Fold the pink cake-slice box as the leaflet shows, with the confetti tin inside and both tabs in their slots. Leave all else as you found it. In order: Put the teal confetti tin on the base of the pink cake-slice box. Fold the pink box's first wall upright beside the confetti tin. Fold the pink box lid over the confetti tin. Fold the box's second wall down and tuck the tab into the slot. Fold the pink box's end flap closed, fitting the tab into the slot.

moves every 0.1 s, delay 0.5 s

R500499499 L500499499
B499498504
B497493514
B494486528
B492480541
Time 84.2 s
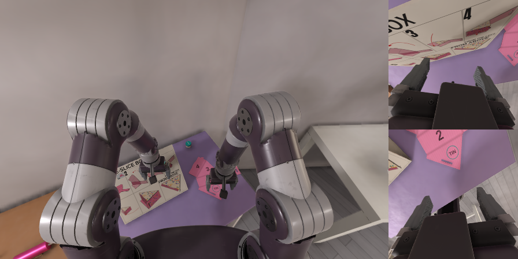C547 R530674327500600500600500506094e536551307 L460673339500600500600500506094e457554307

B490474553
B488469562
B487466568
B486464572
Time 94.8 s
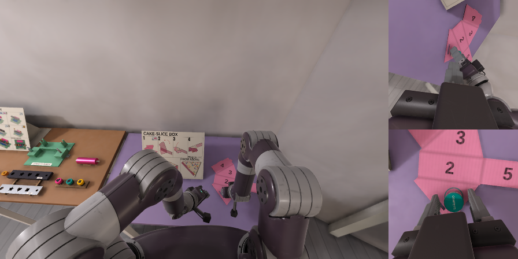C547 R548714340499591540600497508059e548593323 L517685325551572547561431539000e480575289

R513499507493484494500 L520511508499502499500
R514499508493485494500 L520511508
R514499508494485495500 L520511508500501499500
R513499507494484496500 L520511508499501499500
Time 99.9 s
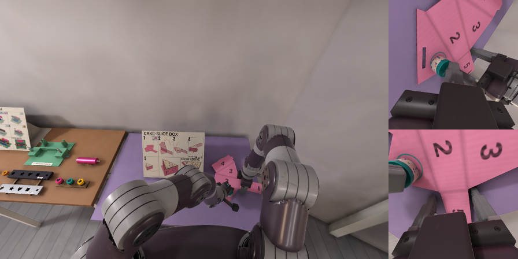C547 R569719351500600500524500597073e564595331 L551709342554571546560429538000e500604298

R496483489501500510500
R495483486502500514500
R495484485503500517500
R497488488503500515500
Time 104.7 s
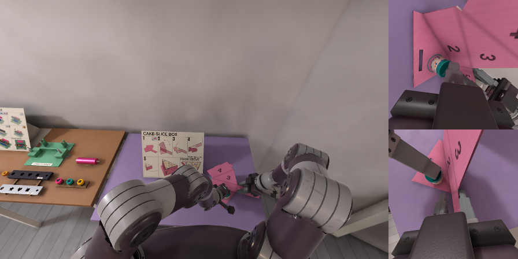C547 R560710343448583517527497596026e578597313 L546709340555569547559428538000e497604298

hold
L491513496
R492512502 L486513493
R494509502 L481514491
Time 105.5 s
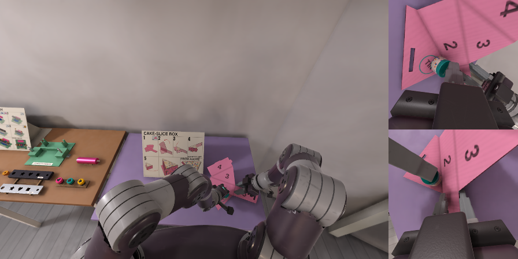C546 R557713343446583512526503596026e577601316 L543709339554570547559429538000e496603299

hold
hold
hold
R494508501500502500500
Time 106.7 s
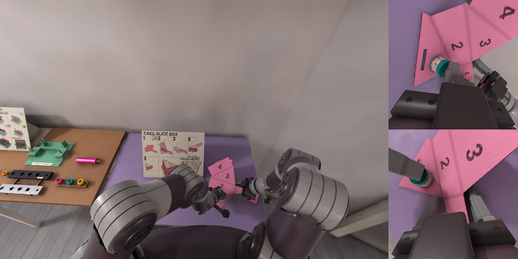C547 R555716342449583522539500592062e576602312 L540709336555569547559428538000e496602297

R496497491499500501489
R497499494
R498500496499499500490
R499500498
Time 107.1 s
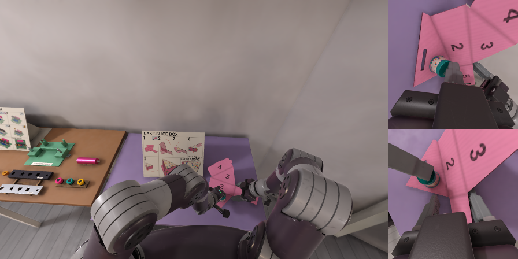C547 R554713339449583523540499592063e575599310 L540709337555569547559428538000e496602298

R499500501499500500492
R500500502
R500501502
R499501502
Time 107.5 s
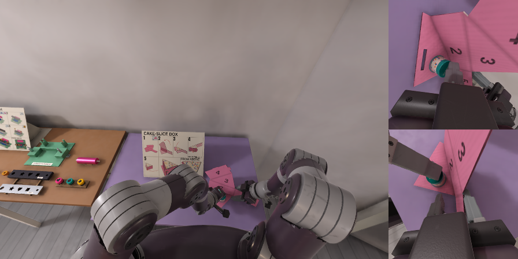C547 R553711336449583523540499592042e575596307 L540709336555569547559428538000e496602298

hold
hold
hold
R498501499500502500500
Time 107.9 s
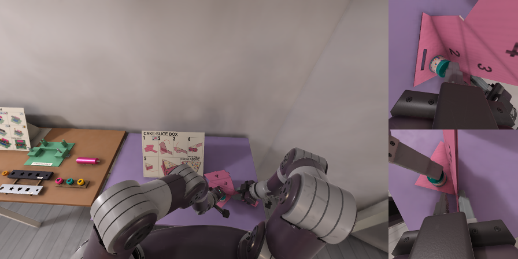C547 R553711336449583522540500592024e575596308 L540709336554569547559428538000e496602298

R497502497500503500500
R496503498500502500500
R496505500
R496506501
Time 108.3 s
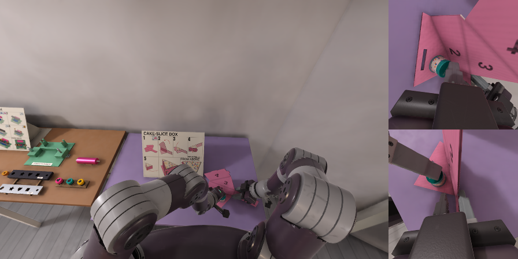C547 R553711336449583522540500592024e574596308 L540709337554569547559428538000e496602298

R495507501499500501493
R494508501499499501500
R499500500500500500500 L500500501500500500500
hold
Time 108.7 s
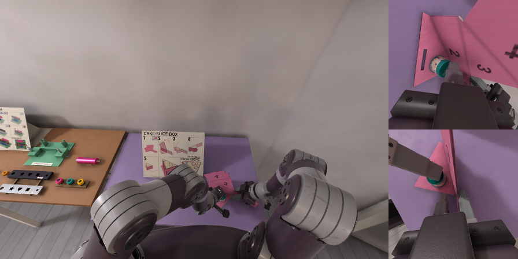C547 R553711336450583524543499590024e574596307 L540709337554569547559428538000e496602298

hold
hold
hold
hold
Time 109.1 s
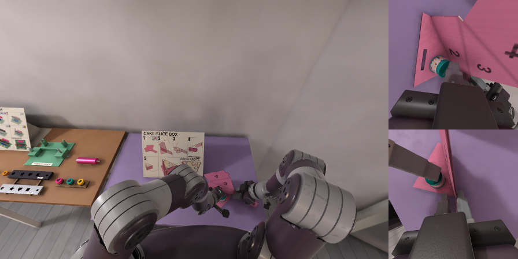C547 R552711336449582525543499590018e574597307 L540709337554569547559428537000e495602298

R501500500499501499540 L499503499
R502499500498502498540 L499506499
R503500500496501493530 L498508499
R504502501494500488500 L499510499
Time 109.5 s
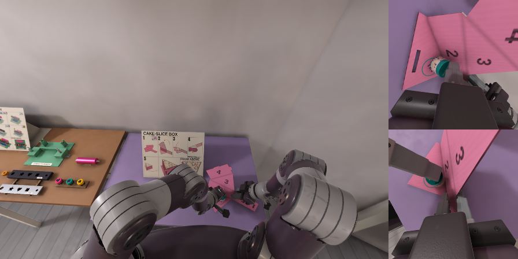C547 R552711336450583525543499590018e573597306 L540708336555569547559428538000e495602297

R503506501492500485500
R503509501492500485500
R503512501493500485500
R502513501493500486500
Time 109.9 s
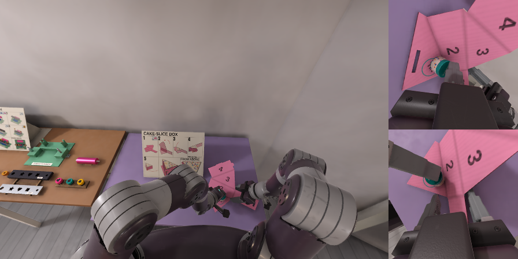C547 R553711336452585524545500589062e574596307 L540709337555569548558428537000e496602297

R501510500496500492500 L499510499
R500506500
R500503500
hold
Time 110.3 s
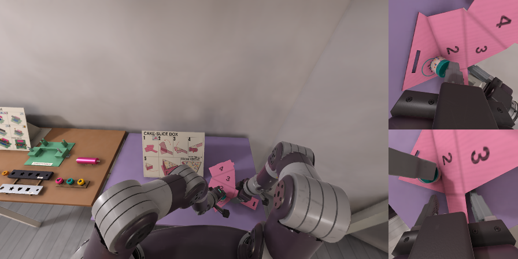C547 R555715336475596513545500589065e565593313 L541709337556568548557427537000e496603298

hold
R500500496 L499512499
R499500492 L499513499
R498497492
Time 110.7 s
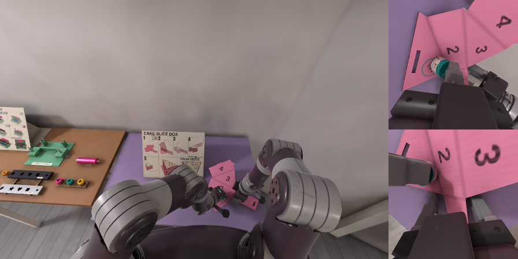C547 R555718336482598509545500589065e562595316 L541709337556568548557427537000e496603298

R498494494500500501494
R496494494502500506500
R493496494504500512488
R493496496505500516500
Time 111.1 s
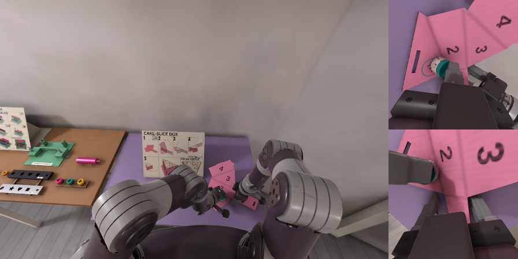C547 R555718334482598509545500589066e562595314 L541709337556567548557426537000e496603298

R493498496504501517487e521509496
R494498500503501518500
R494499502502501517490
R496501503499501512500
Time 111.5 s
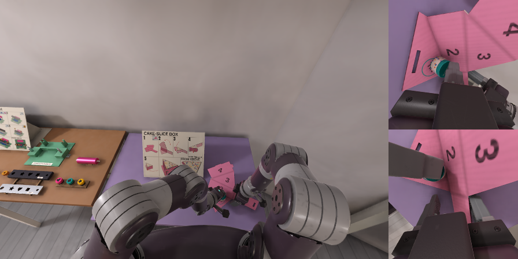C547 R553715333473595514545500589049e564593309 L541709337556567548557426537000e496603298

R496503502494500507491
R496505502493500504500
R496506502495500502500
R499504504
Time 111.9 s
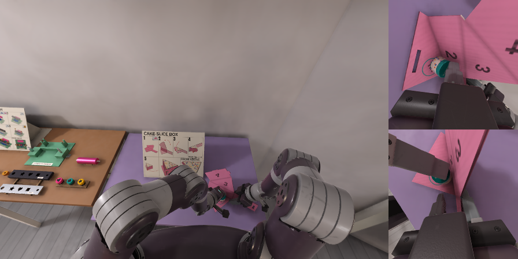C547 R551714332453586519545505589026e571596308 L541709337556567548557426537000e496604298

R501502505499500501500
R501501504
hold
hold
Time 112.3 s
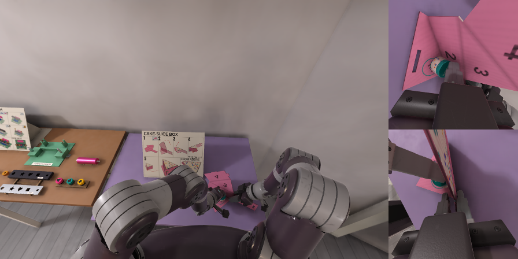C547 R549715333445582513545516588018e575600312 L540709337556568548557427537000e496603298

R500501501500500500482
hold
hold
hold
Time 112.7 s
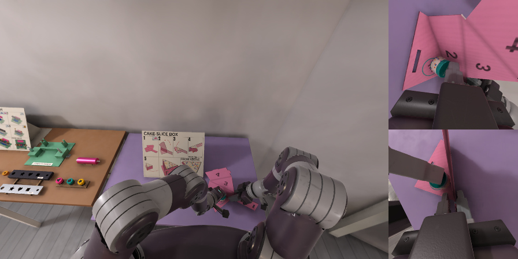C547 R550716334444582512544518588018e575602313 L541709337556568548557427537000e496603298

hold
hold
L496510497
L493507493
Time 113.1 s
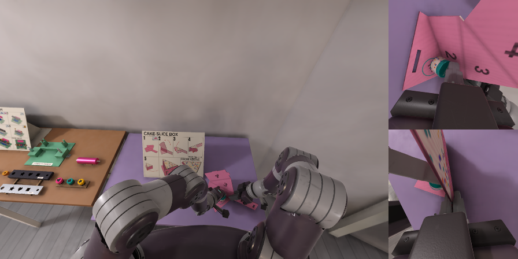C547 R550716334444582512544517588006e576602313 L541709337556567548557427537000e496604298

L490507489
L489506488
L493504492
R500501500501500499500 L496500496
R500502500505500497500 L493495494498500505500
R500502499509500495500 L489489492498501508500
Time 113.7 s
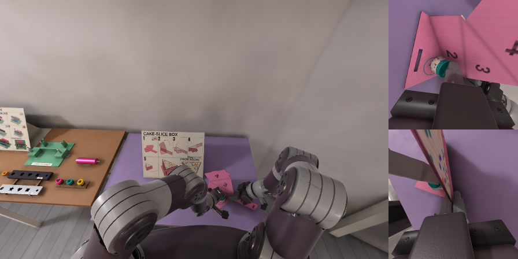C547 R549716334443582511544518588006e575602313 L539709334556568548557427537000e495603296

R499503499510500494500 L483480487496503512500
R499503499509500494500 L479473484494505515540
R499503499506500495500 L477470489493505516540
R500503499 L477470499493505516540
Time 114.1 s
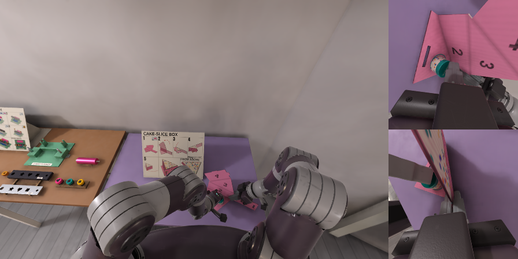C547 R549716333444582512544517588006e575602312 L536709332554570547559429538000e495602295

Re502501504 L478470511492506517521e491478498
L479470521492506518500
L481469525491506516500
L481470526490506515500
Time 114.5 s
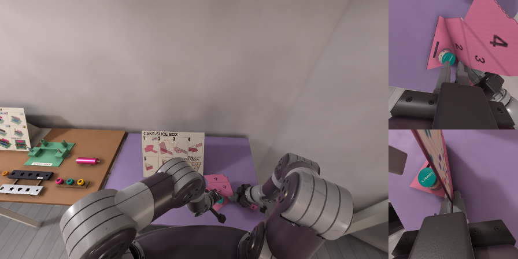C547 R549716334449583525545501589006e572601307 L529699327543581540573443538030e493588293

L483473529491506513500
L491478531492505510500
L504489536495503507500
L516499539498501504510
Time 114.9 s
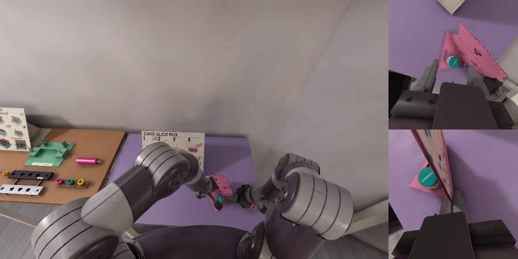C547 R549716333450583525545500589006e572601306 L520686332524593526587468537061e486573292

L522507533499500502500
L525512524
L525516512500500499500
L523518502500500499500
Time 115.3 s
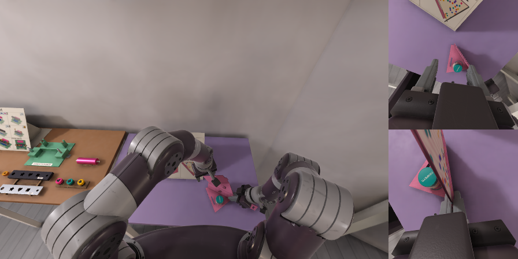C547 R549716333450583525545500589006e572601307 L516676345509599512594487532061e483568299

L518515498
L512510498
L506504499500500499500
L501501499
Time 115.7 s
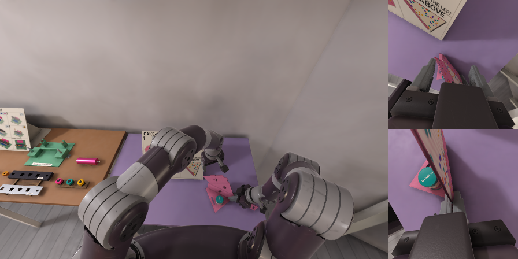C547 R549716333450583525545500589006e572601306 L525680358506599510594491532071e490578308

L499500499
hold
L499499498
L495499490
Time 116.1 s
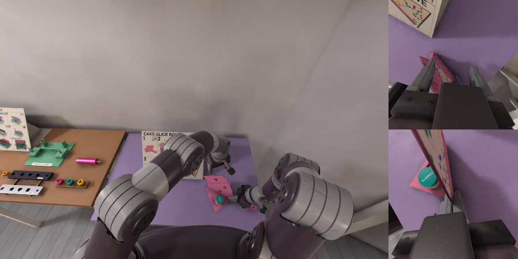C547 R549716333450583525545500589006e572601306 L532686358507599509594491532071e495585310

L491500481
L489501478502499498500
L488503479504499497500
L488506480507499494500
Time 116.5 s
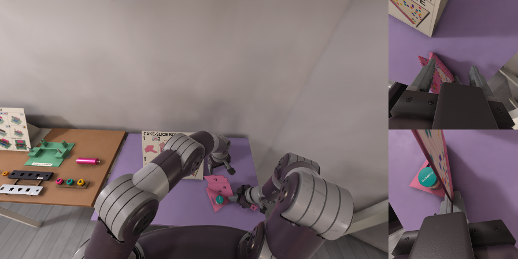C547 R549716333450583525545500589006e572601306 L533686357507599509594490532071e495586310

L489507482509499492500
L490509484510498490500
L489510487511497489500
R500503500499500500500 L488510493508498488500
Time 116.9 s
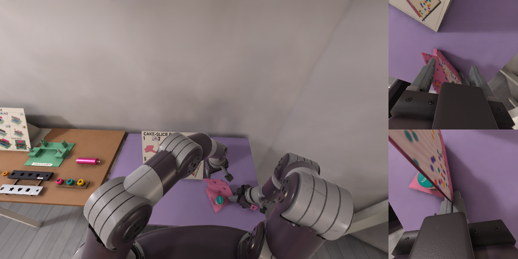C547 R549716333450583525545500589006e572601306 L529686350509599511594488532071e494581307

L490511496503501486500
L494511497499503484500
L495509499499504484500
L495507500498505484500
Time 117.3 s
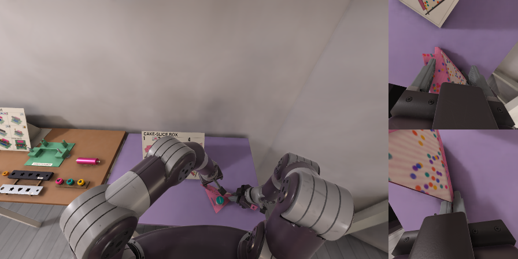C547 R549716333450583525545499589006e572601306 L524690343524593528589468532070e488577299

L495507501498506484500
L495508502499505484500
L495509502500505485500
R499503500498500500500 L499513502500505490500
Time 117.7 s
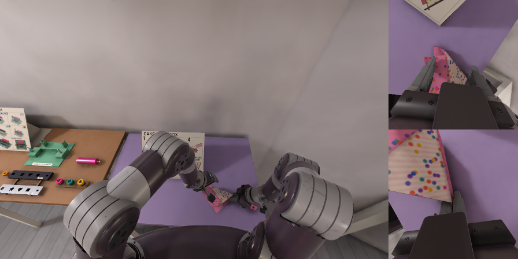C547 R549716333450583525545500589006e572601307 L521694341545584529580448528071e485579307

R499503500496500501500 L504517502501505496500
R499503501495500503500 L507516504501504500500
R500503501493500504500 L508514505500505501500
R500503501492501504500 L509511504500507500500
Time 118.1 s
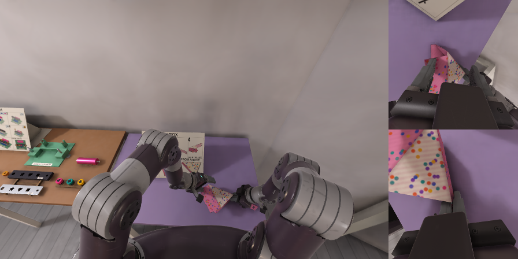C547 R549716333450583525545500589006e572601307 L520697341564573524569432524071e479586315

R500503501491501505500 L510508501500508500500
R500503501491500505500 L510505497500507500500
R499503501493501504500 L511504493500505500493
R499503501495501503500 L511504489
